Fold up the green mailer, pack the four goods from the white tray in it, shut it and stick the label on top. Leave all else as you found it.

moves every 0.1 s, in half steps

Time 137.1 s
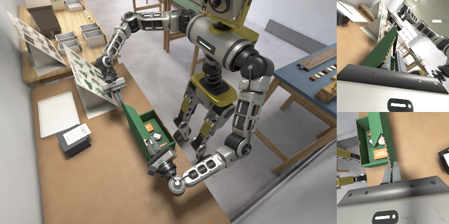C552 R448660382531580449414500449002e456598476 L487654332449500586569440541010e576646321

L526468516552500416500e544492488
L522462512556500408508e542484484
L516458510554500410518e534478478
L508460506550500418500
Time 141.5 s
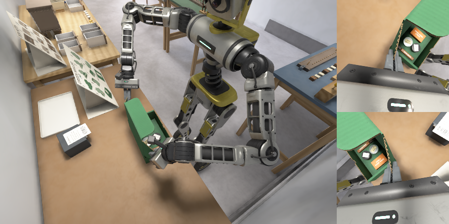C552 R455660384497579439400498502002e458590485 L489660318449579533555501583002e588631307

R524504494500554498500e502558496 L510502522500444500500e538514512
R526504492500560498500e502570482 L510502524500440500500e530524522
R526502488500566498500e498562456 L508502526502436498500e510534528
R524502484500572498500e494546422 L502504530502428498500
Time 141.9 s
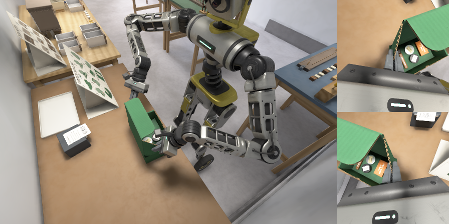C552 R460660383467579448414499552002e458603481 L491661324439579503507501600002e594636311

R526502480500558498510e494530416 L498500534502440500510
R532500478500528498500e496512434 L498498538502472500500
R532498474500506498514e498504454 L494496540502494498505
R526498470e500506462 L488496538
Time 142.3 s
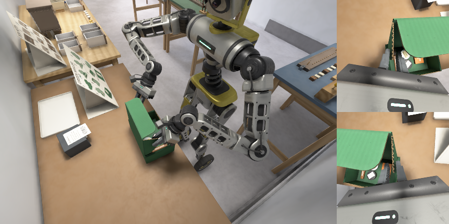C552 R466660378458579455427499568018e457607467 L491660331440579491486500599018e589643317

R518498472 L484498530500502500500
R512500478 L486500522
R508498484 L492498512
L496498508
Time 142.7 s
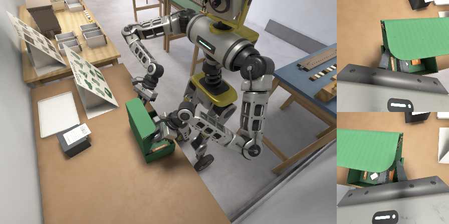C552 R468660375458579456427499568020e457608462 L489660335440579491486501599020e585645319

R500498502500494500500 L502500500500506500503
R494498518500486500500 L512500486500514500500
R488492536500472500507 L524494470500528500503
R482482548500456500500 L532484458500544500500
